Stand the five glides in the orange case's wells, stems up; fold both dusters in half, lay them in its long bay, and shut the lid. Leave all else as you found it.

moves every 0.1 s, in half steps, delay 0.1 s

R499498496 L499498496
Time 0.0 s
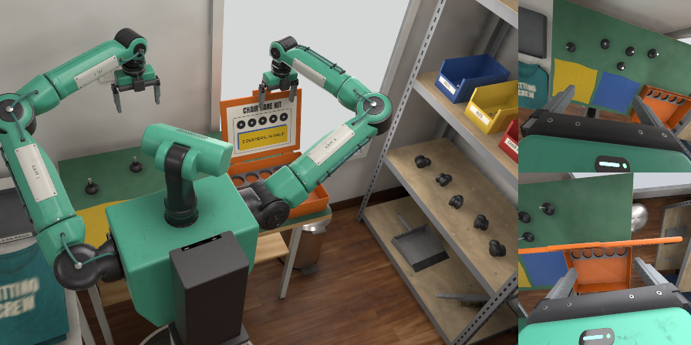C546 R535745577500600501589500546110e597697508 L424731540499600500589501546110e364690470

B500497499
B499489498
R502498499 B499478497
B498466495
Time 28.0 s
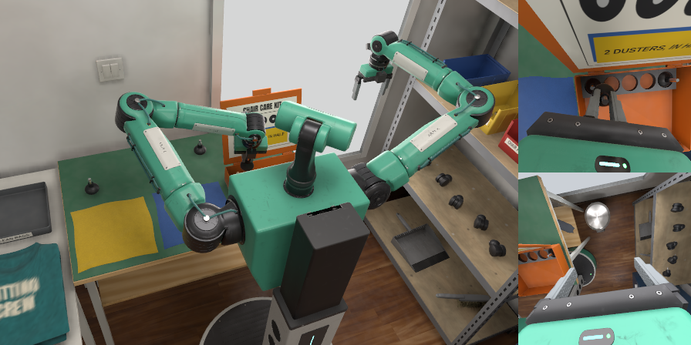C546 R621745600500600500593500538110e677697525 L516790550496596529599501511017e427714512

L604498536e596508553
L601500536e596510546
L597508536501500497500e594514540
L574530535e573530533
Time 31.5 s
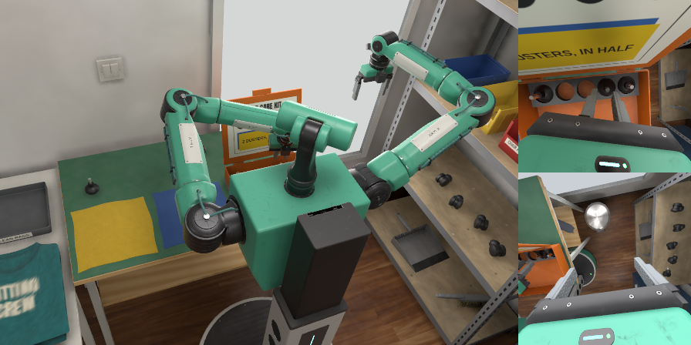C546 R621745600500600500593500538110e677697525 L542794561497596529600500509027e454719527

L391492474500506500507
L392498476500506500500
L392500476501506502500e404498439
L390498476501506502500e405496431
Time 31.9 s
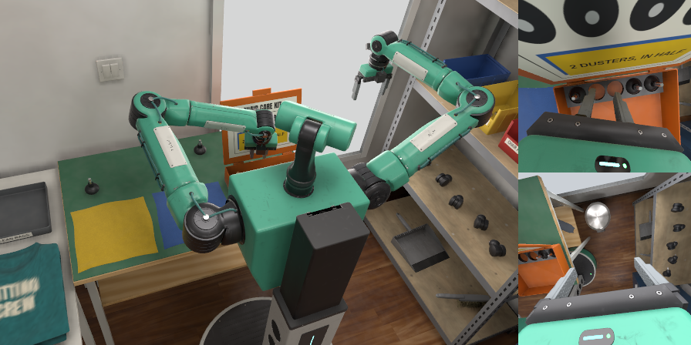C546 R620745600500600500593500538110e677697525 L520792556499596530600499504034e433717517

L390498476498506501504
L391498474498506501500
L391500474500506500503
L391498477501506502500
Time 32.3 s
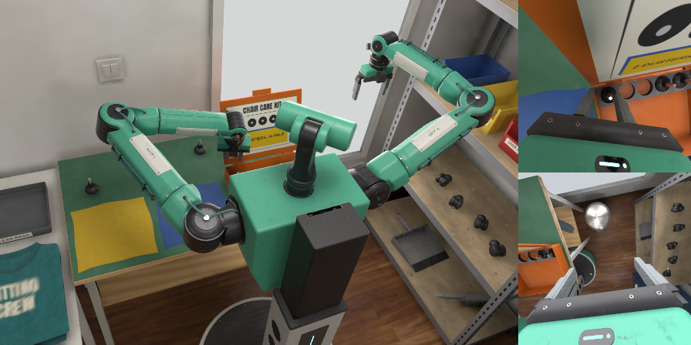C546 R621745600500600500593500538110e677697525 L498792551500596529600500500038e413718501

L390498483501508502500e433510408
L396498503498508501500
L405498530498508501500
L434498566500508500500
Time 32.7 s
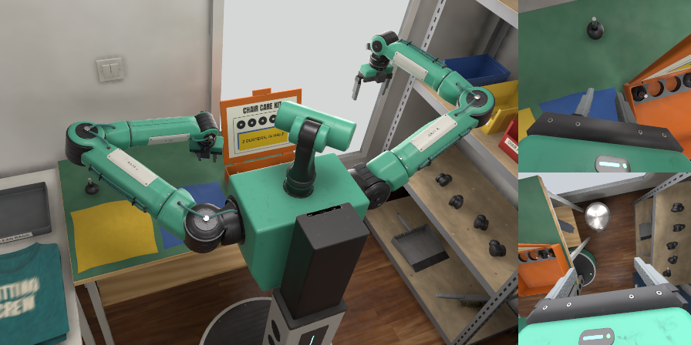C546 R621745599500600500593500538110e677697525 L475791549502595530600500494041e398720481

L463498592500508500503
L489498606500508500500e532506558
L502500607501508502500e541504569
L508512601501506502500e544512569
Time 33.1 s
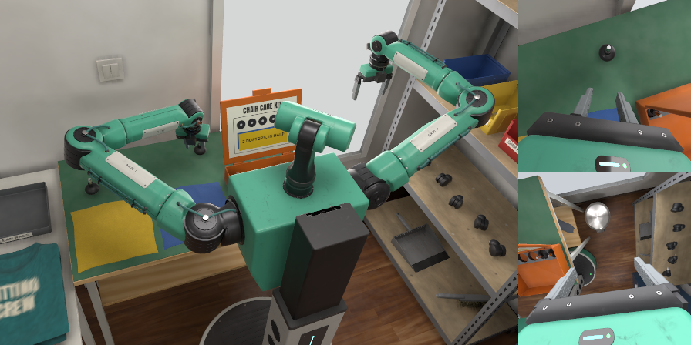C546 R620745600500600500593500538110e677697525 L466792566504596529599500488044e399723484

L507526589502504499500e545520566
L505536562502502499500e532524548
L503538534e517528529
L502530513e508522516
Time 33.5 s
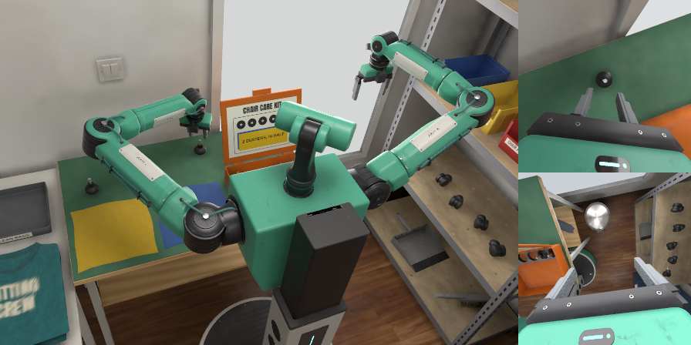C546 R621745600500600500593500538110e677697525 L467796585505596528599500485044e407726496

L502516503
L501506502
L500504500
hold
